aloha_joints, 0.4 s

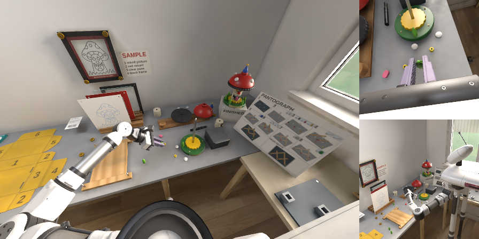R joints -75 78 94 116 67 64 56, 663 -34 868, 1 -70 -71, -100 -2 0, 16. Torso joints 620. Base. Head -16 43. Camera 250 -23 1417, 71 -20 -68, -27 -96 0
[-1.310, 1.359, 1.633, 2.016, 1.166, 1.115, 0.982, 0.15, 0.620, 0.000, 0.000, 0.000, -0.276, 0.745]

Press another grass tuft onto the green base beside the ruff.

[-0.946, 1.341, 1.579, 1.721, 1.100, 1.230, 1.164, 0.00, 0.620, 0.000, 0.000, 0.000, -0.276, 0.745]
